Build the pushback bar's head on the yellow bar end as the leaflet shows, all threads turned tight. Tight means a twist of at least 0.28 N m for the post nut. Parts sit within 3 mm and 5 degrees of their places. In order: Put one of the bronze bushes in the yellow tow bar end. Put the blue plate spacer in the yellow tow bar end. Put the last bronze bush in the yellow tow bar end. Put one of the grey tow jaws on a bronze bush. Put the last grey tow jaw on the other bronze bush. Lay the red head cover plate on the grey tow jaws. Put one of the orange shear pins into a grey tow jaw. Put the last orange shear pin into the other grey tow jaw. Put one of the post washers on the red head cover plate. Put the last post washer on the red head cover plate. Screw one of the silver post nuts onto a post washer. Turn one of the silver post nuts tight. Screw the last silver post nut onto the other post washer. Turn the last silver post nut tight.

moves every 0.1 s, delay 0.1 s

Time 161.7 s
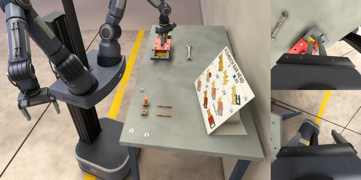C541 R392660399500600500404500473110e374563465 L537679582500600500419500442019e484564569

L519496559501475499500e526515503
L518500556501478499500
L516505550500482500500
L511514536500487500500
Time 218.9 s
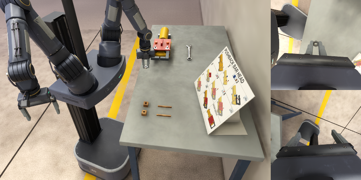C541 R392660399500600500404500473110e374564465 L504696536500600500599500517018e475568514

L513493547500458500500e523507502
L513493546500459500500
L513492546501459500500
L513492546501459500500
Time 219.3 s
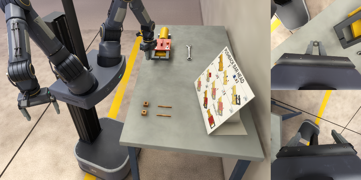C541 R392660399500600500404500473110e374563465 L509693556500600499570501572018e485571517

L513493546501459500500
L513493548500459500500
L513492549500460500500
L514492551501461500500
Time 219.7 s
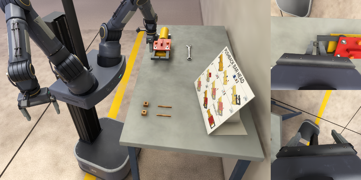C541 R392660399500600500404500473110e374564465 L515690576500600499515501599018e498577521

L515495552501463500500
L514498552500467499500
L512503543500475499500
L509509532500482500500e523520523
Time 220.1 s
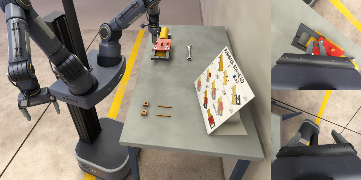C541 R392660399500600500404500473110e374563465 L521688598500600499463500593018e513585532

L505515518501490500500
L501518506501496500500
L499511501
L499503500
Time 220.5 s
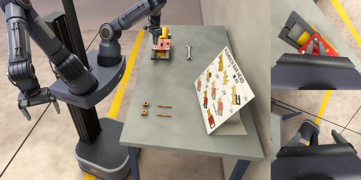C541 R392660399500600500404500473110e374563465 L523695605499600500451500587018e520592540

hold
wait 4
L498499499
hold
L499500500
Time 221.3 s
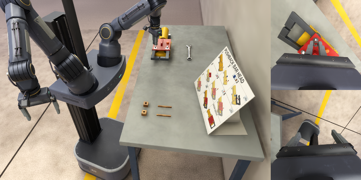C541 R392660399500600500404500473110e374563465 L522695605500600500451500587018e520593540

hold
hold
L500502500
L500504500
L500504501
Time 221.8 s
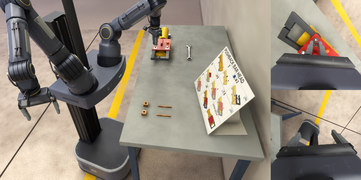C541 R392660399500600500404500473110e374563465 L523695605500600500451500587018e520593540

L500504501
L499503500
L499502500
L499502500
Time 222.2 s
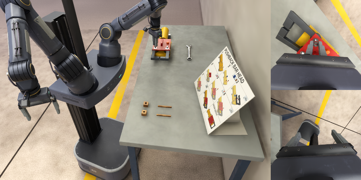C541 R392660399500600500404500473110e374563465 L523697605499600500451500587018e521594541

L500502500
L500503500
L499504500
L499504500
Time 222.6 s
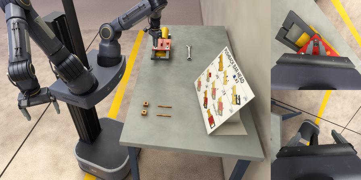C541 R392660399500600500404500473110e374563465 L523698605500600500451500587018e522595541

L499503500
L500502500
L499502500
L499501500
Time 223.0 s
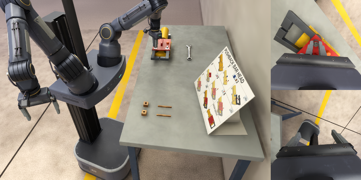C541 R392660399500600500404500473110e374563465 L523700605499600500451500587018e522595542

L499499500
hold
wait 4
L499499500500522499500
L499499500500545499500
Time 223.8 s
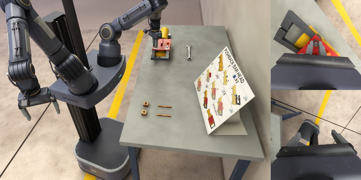C541 R392660399500600500404500473110e374563465 L523700605500600500455500589018e522595542

L499500500500552500500
L499500500500552500500e491486515
L499500500499553500500
L500499500500553500500
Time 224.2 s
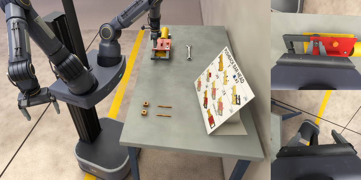C541 R392660399500600500404500473110e374563465 L523700605500600500531500595018e518588548

L500499500500553500500
L500499500500553500500
L500499500500553500500e488489517
L500499500500554500500
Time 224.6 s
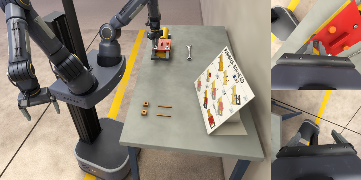C541 R392660399500600500404500473110e374563465 L523700605500600500590500544018e513582556

L500499500500553500500
L500499500500553500500
L500499500500553500500
L500499500500552500500
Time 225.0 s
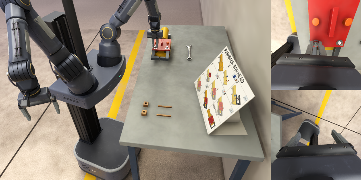C541 R392660399500600500404500473110e374563465 L523700605500600500594500466018e507577563

L500499500500553500500
L499499500500554500500e490496514
L499499500500553500500
L499499500500552500500
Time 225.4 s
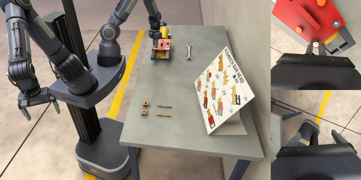C541 R392660399500600500404500473110e374563465 L523700605500600500541500409018e502575571

L499499500500553500500
L499499500500553500500
L499499500500552500500
L499499500500552500500
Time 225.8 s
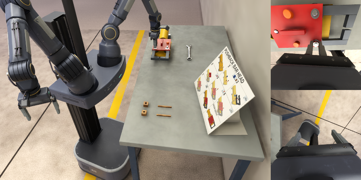C541 R392660399500600500404500473110e374563465 L523700605500600500463500407018e497574577

L499499500500553500500
L499499500500553500500
L499499500500552500500
L499499500500553500500
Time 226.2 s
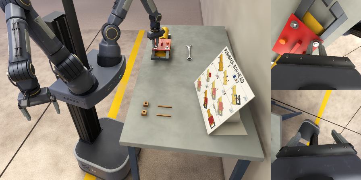C541 R392660399500600500404500473110e374563465 L523700605500600500407500462018e493573582

L499499500500552500500
L499499500500553500500e494500507
L499499500500553500500
L499499500500551500500
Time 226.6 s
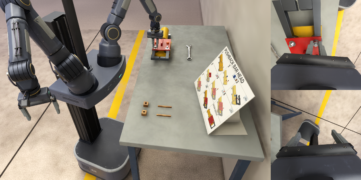C541 R392660400500600500404500473110e374563465 L523701605500600500408500540018e490573587

L499499500500542500500
L499499500500532500500e491502512
L499499500500528500500
L499500500500526500500e487504518
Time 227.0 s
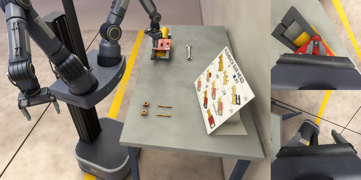C541 R392660399500600500404500473110e374563465 L523701605500600500446500584018e487574591

L499500500500525500500e481507526
L499500500499524500500e477511531
L499500500499523500500e475516535
L499500499500523500500e471523540
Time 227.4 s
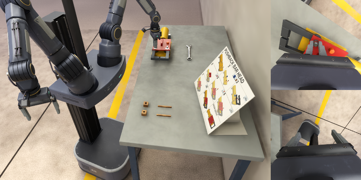C541 R392660400500600500404500473110e374563465 L523701605500600500481500598018e479577600

L499499500500518500500e475523534
hold
hold
hold
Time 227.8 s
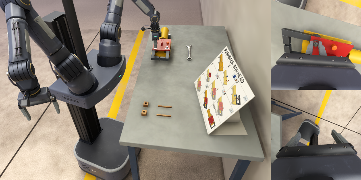C541 R392660400500600500404500473110e374563465 L523701605500600500502500600018e470585613

hold
L499499500500500500500
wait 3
L499499500500499500512
hold
hold
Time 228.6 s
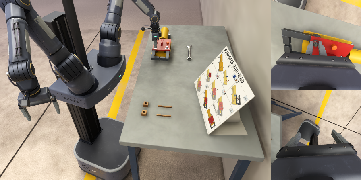C541 R392660399500600500404500473110e374563465 L523701605500600500502500600018e470585613

hold
hold
L500500499
L500500499500492500500
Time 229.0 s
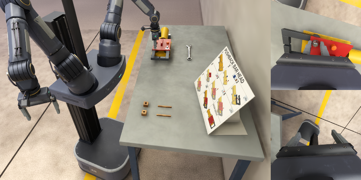C541 R392660400500600500404500472110e374563465 L522700605500600500502500600030e470584613

L500500499500472500500
L500499499500455500500
L500499499500448500500
L500500500500447500500
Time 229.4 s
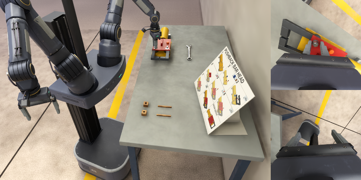C541 R392660400500600500404500473110e374563465 L523701605500600500466500594030e472583610

L500500500500448500500e506495492
L500499499500448500500
L500499499500448500500
L500499500500447500500
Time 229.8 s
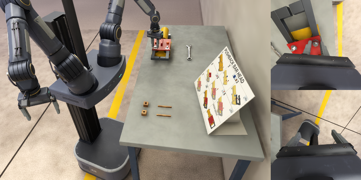C541 R392660400500600500404500473110e374563465 L523701605500600500409500542030e475580606

L500500500500447500500
L500499500500448500500
L500499500500449500500e505496493
L500499500500448500500
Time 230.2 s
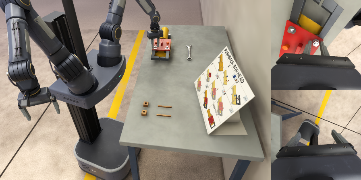C541 R392660400500600500404500473110e374563465 L523701605500600500406500465030e478578602

L499500500500449500500
L499500499500447500500
L500499499500448500500
L500499500500447501500
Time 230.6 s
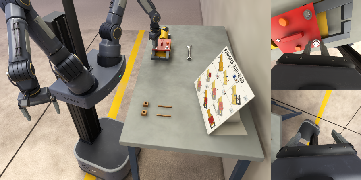C541 R392660400500600500404500473110e374563465 L523701605501600500458500409030e481576598

L500500500500448501500e505499495
L500500500500449500500
L499500500500448500500
L499499500500447500500
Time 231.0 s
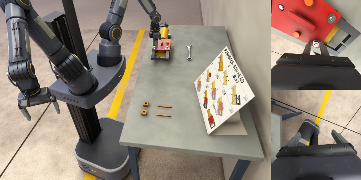C541 R392660400500600500404500473110e374563465 L523701605500600500535500406030e483575595

L500499500500448500500
L500499500500448500500
L499500500500448500500
L499500500500448500500
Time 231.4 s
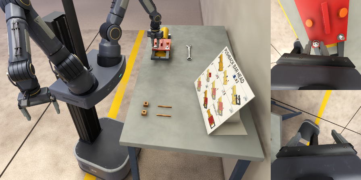C541 R392660400500600500404500473110e374563465 L523700605500600500591500459030e486574592

L499500500500448500500
L500499499500448500500e504499493
L499499499500448500500
L499499500500447500500
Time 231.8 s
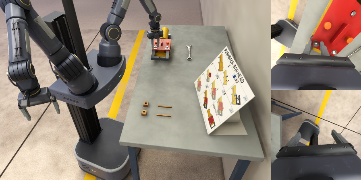C541 R392660400500600500404500473110e374563465 L523701605500600500594500535030e489574588

L500500500500448500500
L500500499500448500500
L499499499501448500500
L499499500501457500500
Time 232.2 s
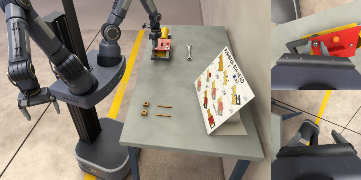C541 R392660400500600500404500473110e374564465 L523701605500600499541501591030e492573584

L500500500500476500500
hold
hold
L499499500500500500500
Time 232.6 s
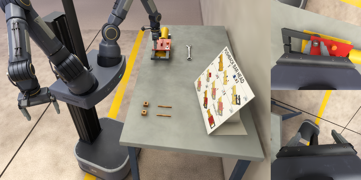C541 R392660399500600500404500473110e374563465 L523701605500600500501500600030e494573581

hold
hold
L500500499500500500470
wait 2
L499499500
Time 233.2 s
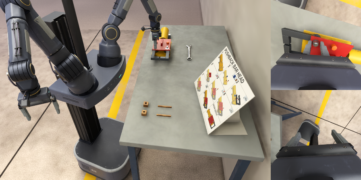C541 R392660399500600500404500473110e374563465 L523701605500600500501500600029e494573581

hold
hold
L499499501500509500500
L499499501500529500500e494499509
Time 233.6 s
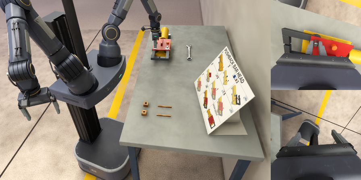C541 R392660399500600500404500473110e374564465 L523701605500600500503500600018e494573581

L499499501500546500500
L499499501500552500500
L499499501500554500500
L499499501500554500500
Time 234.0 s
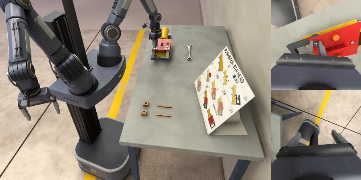C541 R392660399500600500404500473110e374563465 L523701605500600500564500577018e491573585

L499499501500554500500
L499499501500553500500
L499499501500553500500
L499499501500554500500e491502512
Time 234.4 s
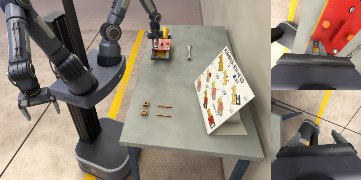C541 R392660399500600500404500473110e374563465 L523701605500600500600500509018e489574589

L499499501500554500500
L499499501500554500500
L499499501500553500500
L499499500500554500500
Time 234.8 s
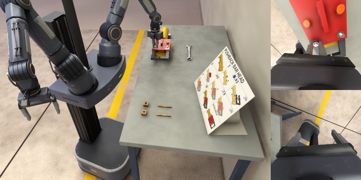C541 R392660399500600500404500473110e374563465 L523701605500600500575500434018e485574593

L499499500501554500500
L499499500501554500500
L499499500500552500500
L499499500500553500500e492504511
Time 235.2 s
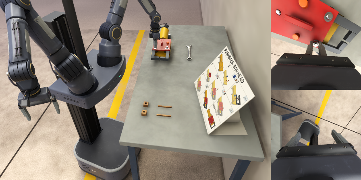C541 R392660400500600500404500473110e374563465 L523701605500600500505500400018e483575596

L499499500500553500500
L499499500500553500500
L499499500500552500500
L499499500500553500500
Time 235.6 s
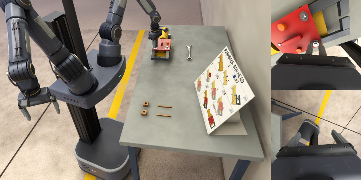C541 R392660400500600500404500473110e374563465 L523701605500600500432500427018e480577600

L499499500500553500500
L499499500500553500500
L499499500500552500500e491506511
L499499500500553500500
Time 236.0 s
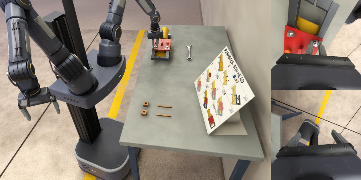C541 R392660400500600500404500473110e374563465 L523701605500600500400500498018e478578603

L499499501500553500500
L499499501500553500500
L499499501500553500500
L499499501500553500500
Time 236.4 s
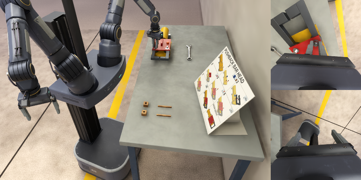C541 R392660399500600500404500473110e374563465 L523701605500600500429500570018e474581608

L499499501500548500500e492507511
L499499501500536500500
L499499501500527500500
L499499500500523500500e493506507
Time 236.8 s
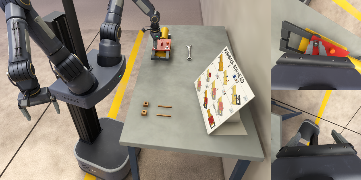C541 R392660399500600500404500473110e374563465 L523701605500600500485500599018e471584612

L498500499500522500500e483521522
L499499500500516500500e480526526
L499499501500507500500
hold
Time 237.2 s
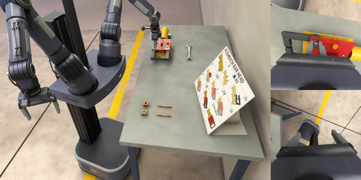C541 R392660400500600500404500473110e374563465 L523701605500600500512500599018e465591619

hold
L500500500500500500500
hold
hold
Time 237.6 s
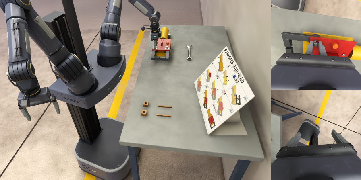C541 R392660399500600500404500473110e374563465 L523701605500600500513500599018e465592620

hold
hold
L499500500500499500512
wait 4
L500499499
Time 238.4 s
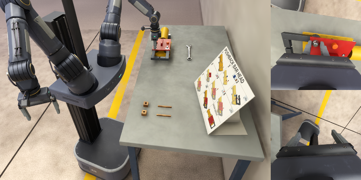C541 R392660400500600500404500473110e374563465 L522701605500600500513500599030e465592620

L500499499500490500500
L500499499500469500500
L500499499500453500500
L500499499500448500500e507490491
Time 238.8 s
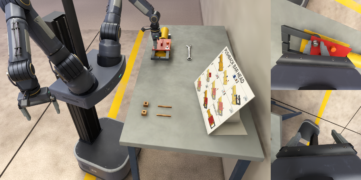C541 R392660400500600500404500473110e374563465 L523701605500600500483500598030e466590619

L500499499500448500500
L499500500500447500500
L500500500500447500500
L500499499500448500500e507492491
